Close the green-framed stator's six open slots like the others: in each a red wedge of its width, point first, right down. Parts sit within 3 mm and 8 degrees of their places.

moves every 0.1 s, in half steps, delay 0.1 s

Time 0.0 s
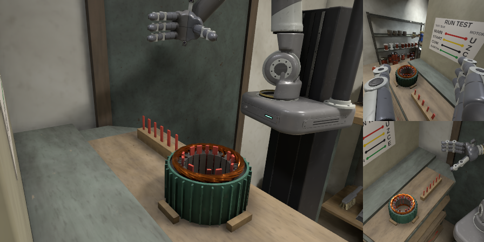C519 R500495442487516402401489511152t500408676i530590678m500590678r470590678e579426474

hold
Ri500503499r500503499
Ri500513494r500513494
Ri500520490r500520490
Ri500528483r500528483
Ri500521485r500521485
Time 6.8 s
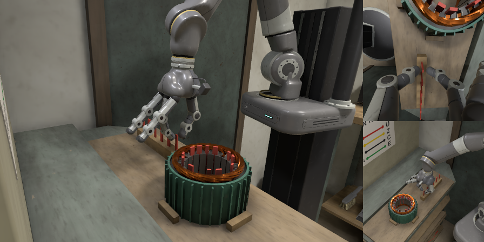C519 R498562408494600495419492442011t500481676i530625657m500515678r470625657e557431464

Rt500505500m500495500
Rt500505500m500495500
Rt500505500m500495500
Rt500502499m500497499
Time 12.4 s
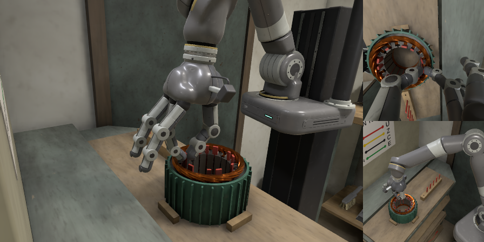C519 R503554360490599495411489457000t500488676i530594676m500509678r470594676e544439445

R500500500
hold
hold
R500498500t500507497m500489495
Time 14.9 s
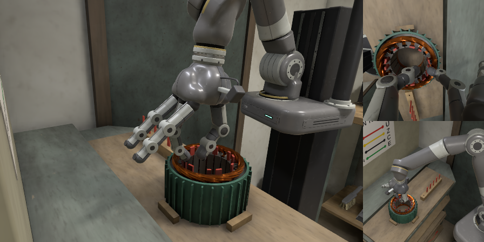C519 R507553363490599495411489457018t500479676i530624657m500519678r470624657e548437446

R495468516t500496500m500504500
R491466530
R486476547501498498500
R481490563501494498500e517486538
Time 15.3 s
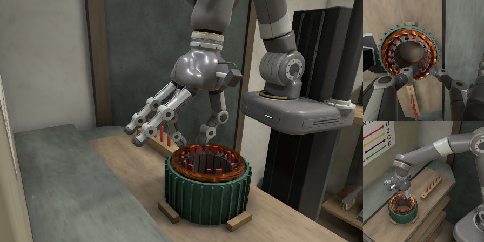C519 R506547369490599495411489456025t500475676i530624657m500523678r470624657e552434451

R477498577501492498500
R473502588501490498500
R472504593501490498500
R472504593501492498500
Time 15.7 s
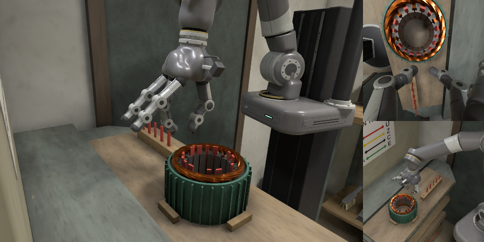C519 R500547388491599494414490449025t500475676i530624657m500523678r470624657e558430460

R472504593504492498500
R473506591504490498500
R478510580501492498500
R481516566501494498500
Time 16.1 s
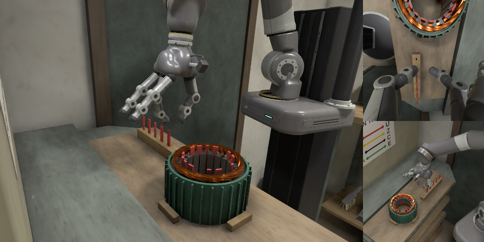C519 R495549407493600495418491443025t500475676i530624657m500523678r470624657e564428465

R485524549
R489532533
R494532517502500501500
R499524506
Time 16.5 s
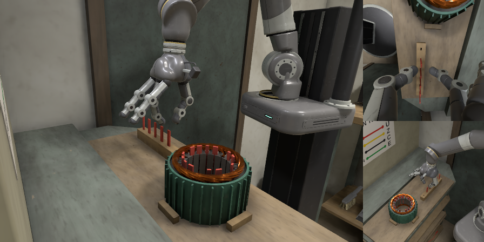C519 R492555415494600495419492442025t500475676i530624657m500523678r470624657e561429467

R501514503
R500504500
hold
hold
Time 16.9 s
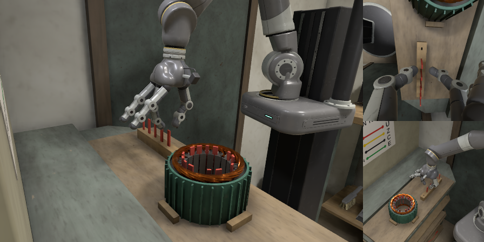C519 R492557416493600495419492442025t500475676i530624657m500523678r470624657e560429467

R500508500t500504500m500496500
R502518501t500505500m500495500
R502522501t500505500m500495500
R500522500t500505500m500495500
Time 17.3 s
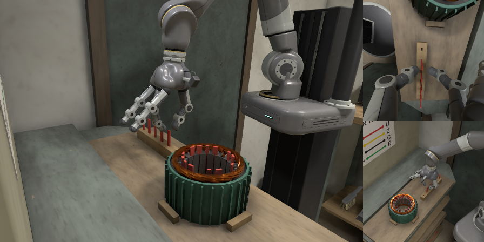C519 R492559416494600496419492442019t500478676i530624657m500520678r470624657e559430467

R500516500t500505500m500495500
R500510500t500505500m500495500
Rt500505500m500495500
Rt500505500m500495500
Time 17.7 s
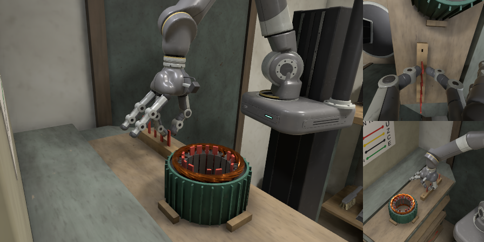C519 R492563416493600496419492442008t500483676i530624657m500514678r470624657e556431467

Rt500505500m500495500
Rt500505500m500494500
Rt500502499m500496498
Rt500505497i500496504m500491495r500496504
Rt500508495i500493506m500486492r500493506
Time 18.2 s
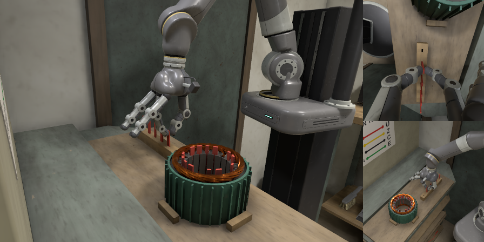C519 R492562416493600496419492442000t500487677i530624657m500511679r470624657e556431467

Rt500509495i500493506m500486493r500493506
R499498502t500509496i500492506m500486494r500492506
R500486500i500492506r500492506
R500470500i500492506r500492506
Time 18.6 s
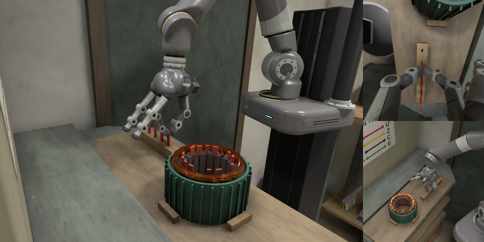C519 R492562416493600496419492442000t500488675i530617664m500510677r470617664e556431467

R500450500i500492505r500492505
R501436498i500493505r500493505
R505434496500498500500
R508440491501496498500i500496502r500496502
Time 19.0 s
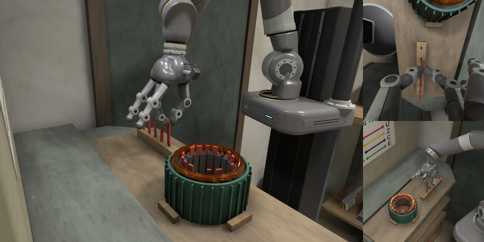C519 R492550415493600495419491442000t500488675i530607671m500510677r470607671e567428466

R512448484501496498500i500501499r500501499
R519456476501496498500
R527462467500494500500i500498501r500498501
R534470460500494500500
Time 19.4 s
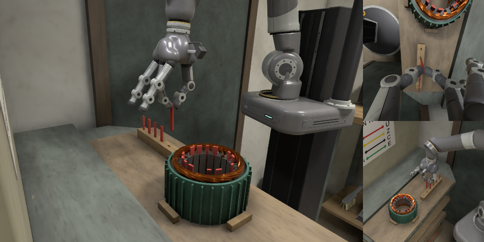C519 R496539411493600495421492439000t500488675i530606671m500510677r470606671e574426465

R540478452501494498500
R545486445500492500500
R551492438498492499500i500498501r500498501
R558498430498492499500
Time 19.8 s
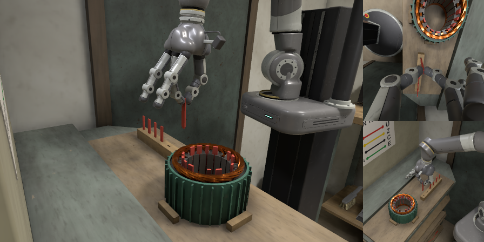C519 R504535401493600495424492435000t500488675i530602673m500510677r470602673e577426463

R561502425500490500500
R560504427500490500500i500498501r500498501
R555502435498492499500e475504495
R545500448498494499500e474504496
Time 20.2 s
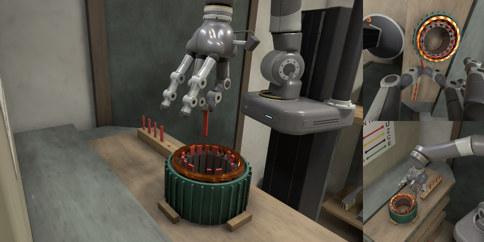C519 R519535383494600495429492430000t500488675i530600674m500510677r470600674e574426461

R529500464e483504494
R523502474e488504493
R512500488e496502495
Re499500497
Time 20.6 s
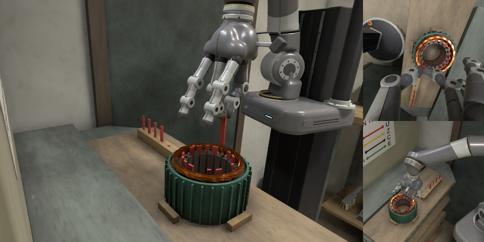C519 R525535376494600495430492429000t500488675i530600675m500510677r470600675e572427460

R499500502
hold
hold
R502506501499500502500
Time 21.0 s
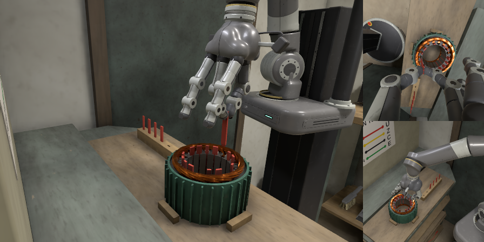C519 R525535376494600494430492429000t500488675i530600675m500510677r470600675e572427460

R503514502495500504500
R503520502495500504500
R501520503
R499520502499500502500
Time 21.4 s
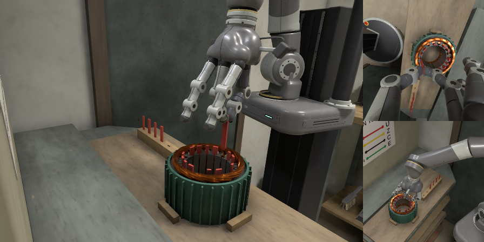C519 R526538376492599492431489429000t500488675i530600675m500510677r470600675e573427460

R500518500
R502512501
R500510500
R498508499
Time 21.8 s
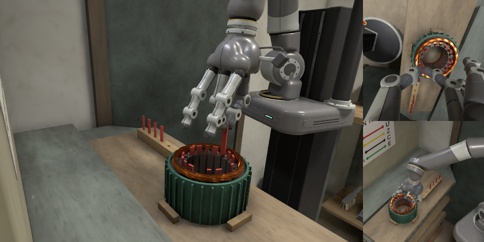C519 R526542376491599492431488429000t500488675i530600675m500510677r470600675e571427460

R500506500
hold
hold
hold
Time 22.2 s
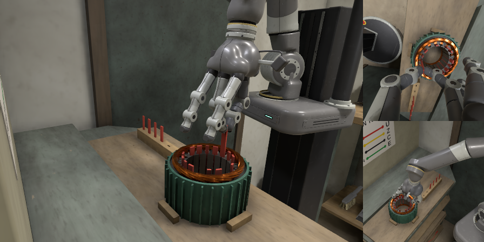C519 R526543376491599492431488429000t500488675i530600675m500510677r470600675e571427460

R500510500
R500520500
R500528500
R499532502
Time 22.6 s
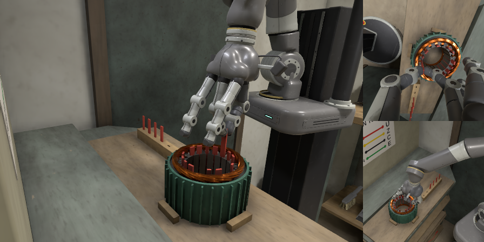C519 R525547376491599492431488429000t500488675i530600675m500510677r470600675e568428459

R499530502
R500522500
R501514498
R500508500
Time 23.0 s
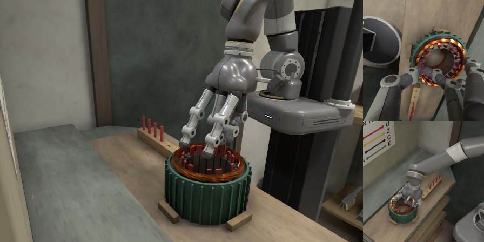C519 R526552376491599492431488429000t500488675i530600675m500510677r470600675e564429458

hold
hold
hold
Rt500507498i500499500m500490496r500499500
R500498500t500502499m500496499
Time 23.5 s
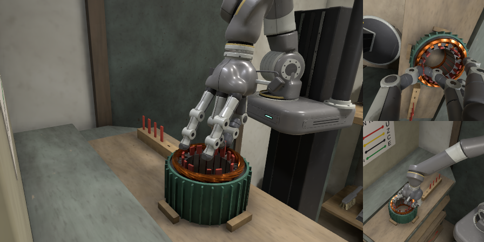C519 R525553376491599492431488429000t500488675i530599675m500510677r470599675e563429458

Rt500499500i500501500m500501500r500501500
R500498500t500498500i500501500m500502500r500501500
R500496500t500497500m500503500
R500496500t500496500m500504500
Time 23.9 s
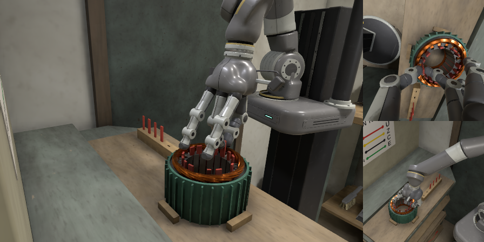C519 R525552376491599492431488429004t500485676i530600675m500512678r470600675e564429458

R500492500t500494500i500512493m500506500r500512493
R498486499i500518488r500518488
R496484495i500517488r500517488
R493486491
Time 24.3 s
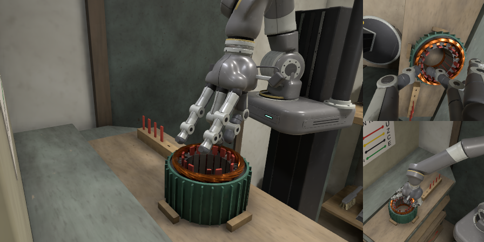C519 R525550376491599492431488429014t500480676i530612667m500517678r470612667e565429458

R488494488
R487502487i500506495r500506495
R490514489
R494524494
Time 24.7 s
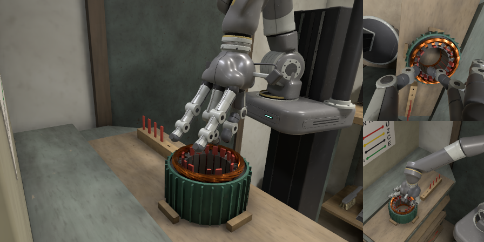C519 R523550373491599492431488429015t500480676i530616664m500518678r470616664e561430457

R498524496i500505496r500505496
R500516500i500505496r500505496
R501508503i500505496r500505496
Ri500505495r500505495
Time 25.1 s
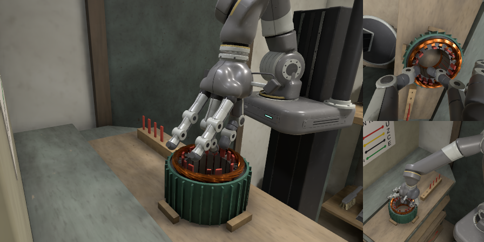C519 R522553373491599492431488429014t500481675i530621661m500518678r470621661e558431456

Rt500498501r500504496
Ri500504496r500504496
Rt500497502i500503497r500503497
Ri500503497
Rt500494502m500503500
R497494501t500491502i500503497m500505500r500503497
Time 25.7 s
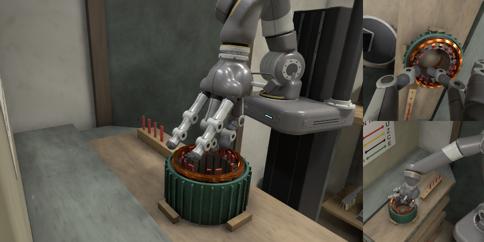C519 R522553373491599492431488429014t500481675i530619662m500518678r470620661e558431456

R495480504t500490502i500503497r500503497
R491470515500502500500t500494501i500503497r500503497
R481468531t500500499i500503497r500506494
R468478546500504500500
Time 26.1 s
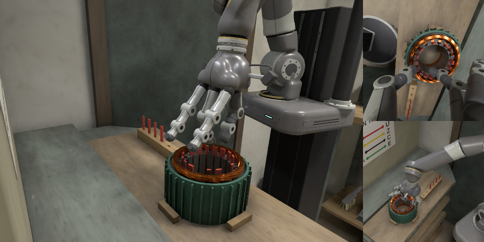C519 R521549375491599492430488430027t500472677i530617664m500523678r470618663e562430457

R454492561501506498500t500502499i500505496
R447500573502508497500
R443502580501508498500
R441504583501508498500i500505496
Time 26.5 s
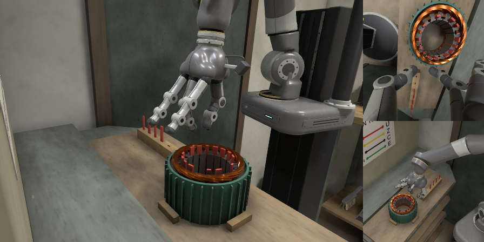C519 R509547392492599493426489433026t500474676i530620661m500523678r470619662e568427463

R441504583503510499500i500505496
R439504582504510498500
R442504582504510498500e482504522
R447508576503508499500
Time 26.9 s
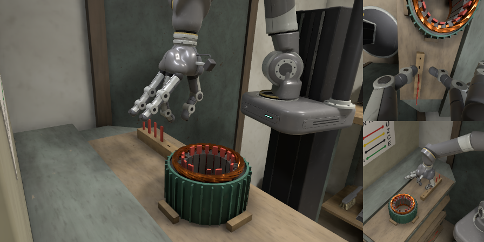C519 R496548411494600495421492439026t500474676i530623658m500523678r470619662e566428467

R453512567500508500500i500502498
R463522550
R473532537503502499500
R485534521
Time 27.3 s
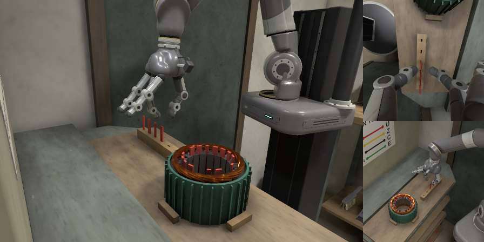C519 R487553423494600495419492442026t500474676i530623659m500523678r470619662e560429471

R495528509i500503497
R502516501
hold
R500500500
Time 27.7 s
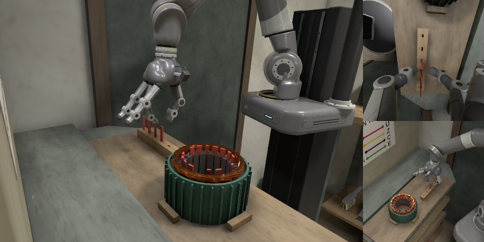C519 R486557424494600496419493442026t500474676i530622659m500523678r470619662e557430471

R500500500
Rt500503500i500502498m500497500
R500508500t500505500m500495500
R500516500t500505500m500495500
R499520502t500505500m500495500
R500522500t500505500m500495500
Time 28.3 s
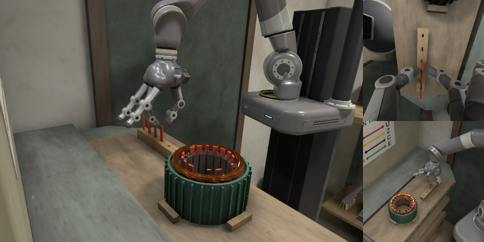C519 R486559424494600496419493442017t500478676i530621660m500518678r470619662e555431471

R500518500t500505500m500495500
R498510499499500502500t500505500m500495500
R500504500t500505500m500495500
Rt500505500m500495500
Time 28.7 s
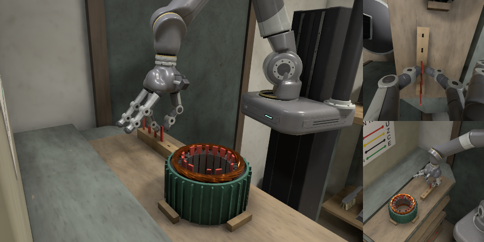C519 R486563424494600495419492442006t500484676i530621660m500513678r470619662e554432471

Rt500505500m500495500
Rt500501500m500497499
Rt500504498i500501499m500492496r500504497
Rt500507496i500497502m500487493r500499500
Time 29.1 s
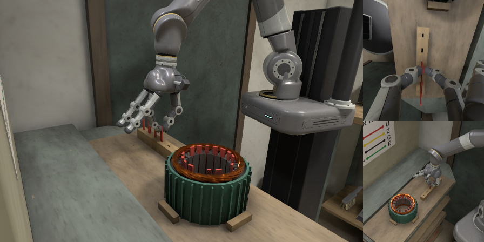C519 R486563424493600495419492442001t500486676i530621660m500510679r470619662e554432471

Rt500509495i500493505m500485493r500495504
Rt500510496i500493505r500492506
Ri500496503r500492506
R500490500i500499501r500492505
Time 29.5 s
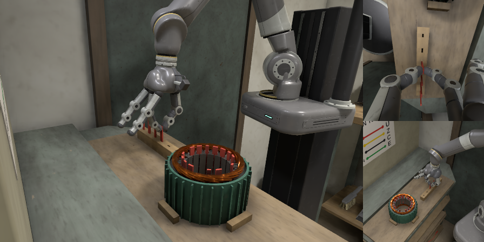C519 R486563424493600495419492442000t500487675i530609670m500509678r470614666e554432471

R500476500r500492505
R500456500i500501499r500492505
R500440500r500492505
R502434497
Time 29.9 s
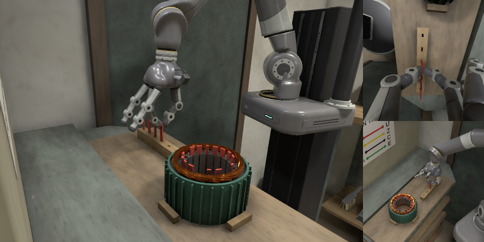C519 R486557424493600495419492442000t500487676i530608670m500509678r470606671e558430471

R503436490501498498500i500497502
R505442480501492498500i500495503
R510450468500490500500
R514458457500488500500
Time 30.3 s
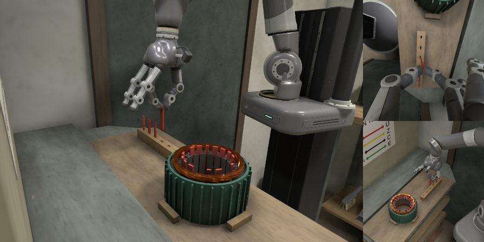C519 R487542420493600495421492439000t500487676i530605672m500509678r470600675e568427468

R518466448501486498500
R520476435501484498500i500498501
R525486427500484500500
R529492417500482500500e470506496
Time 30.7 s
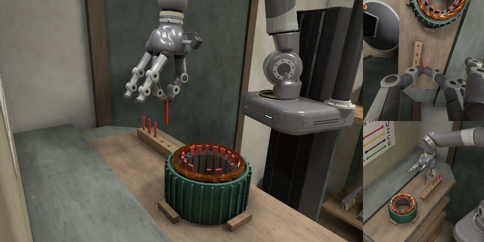C519 R491535408494600495429492430000t500487676i530602673m500509678r470600675e568427466

R530498411498480499500i500498501
R528502407498480499500
R531502406498480499500
R533502406498478499500
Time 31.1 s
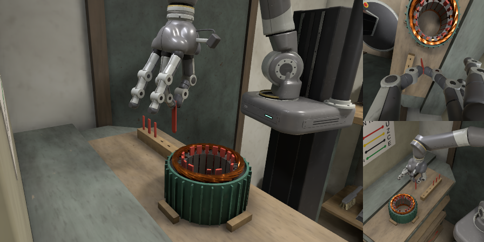C519 R498535388496600494440493420000t500487676i530601674m500509678r470600675e557430463

R533502406500478500500
R530502408499480502500
R529502413497482501500
R525500427497486501500
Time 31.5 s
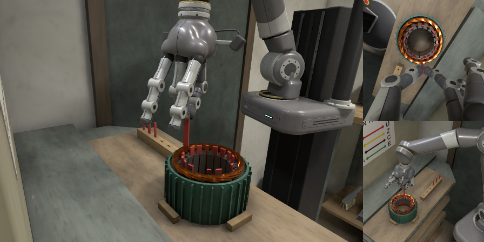C519 R505535367496600494453493412000t500487676i530601674m500509678r470600675e548435454

R520500440500492500500
R515502455500496500500
R511502469
R507500485
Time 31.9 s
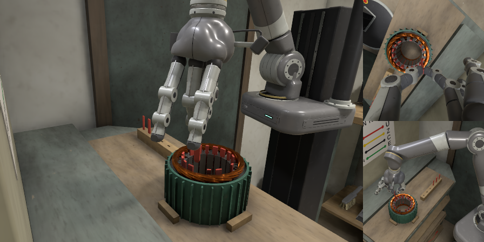C519 R509535355497600494458493409000t500487676i530601674m500509678r470600675e544438448

R502498497497500501500
hold
hold
hold
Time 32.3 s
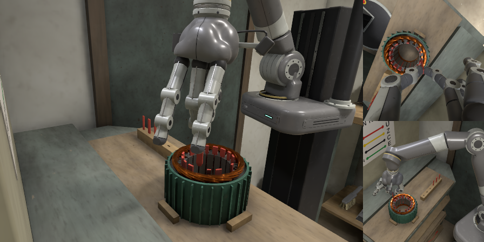C519 R510535353497600493459492409000t500487676i530601674m500509678r470600675e544439448

R500506500499500502500
R501514503498502503500
R502518504e496502507
R501520503497500501500
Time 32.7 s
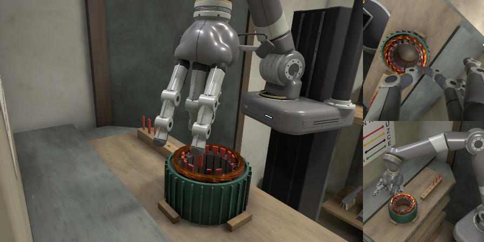C519 R510537353495600492458491410000t500487676i530601674m500509678r470600675e544438448

R500520500
R502516501
R500512500
R500510500
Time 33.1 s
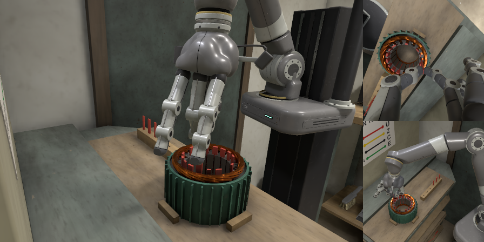C519 R510541354495599491458490410000t500487676i530601674m500509678r470600675e543439448

R500508500
R500506500
hold
hold
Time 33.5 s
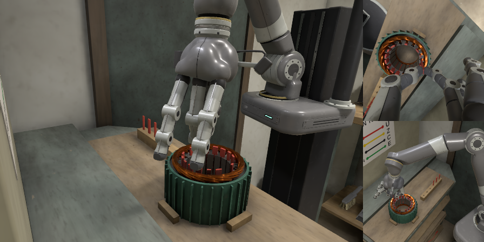C519 R510543354495599491458490410000t500487676i530601674m500509678r470600675e542440448

hold
R500510500
R500522500
R500532500
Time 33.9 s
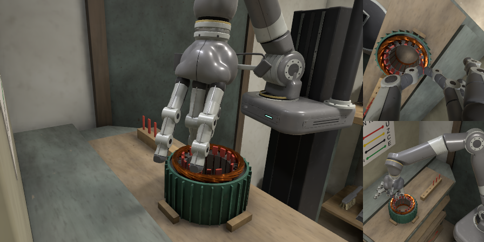C519 R510545354495599491458490410000t500487676i530601674m500509678r470600675e541440447

R502534501
R502532501
R499526502
R499516502
